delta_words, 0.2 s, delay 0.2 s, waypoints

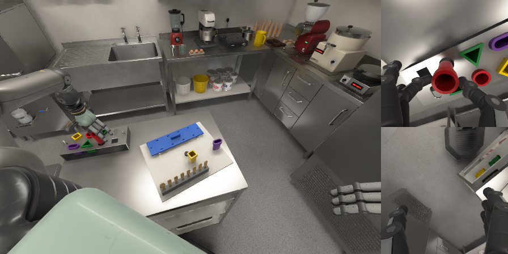R 415 384 82, 0 100 0, -90 0 43, 126, tips 0 -75 145, 23 74 147, 0 74 147, -23 74 147. L -495 603 511, 4 100 -2, -95 5 30, 41, tips 0 31 144, 23 -79 145, 0 -27 146, -23 -77 145. Base. Head 25 47. Camera 751, 0 74 68, 100 0 0

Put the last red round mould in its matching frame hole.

R right 0 tipaway 0 L left 1 down 15 near 1 tipaway 0 close 14t500489497i500500500m500516495r500500500 B500500500 E499500
